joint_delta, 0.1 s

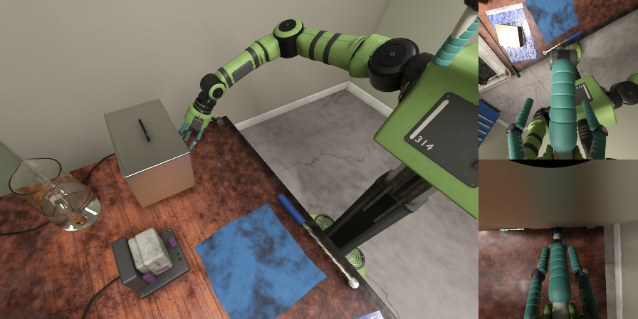R joints 47 81 -70 81 86 -36 -27, 500 -540 943, 51 -2 -86, 39 -88 25, 40. L joints 156 -2 -113 57 158 -110 57, 345 -24 1458, 0 0 -100, 0 -100 0, 102. Torso joints 836. Camera 657 10 1552, -37 -50 -79, -84 53 6

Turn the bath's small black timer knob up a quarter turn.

R496480499463523497465499 L500500500500500500500500
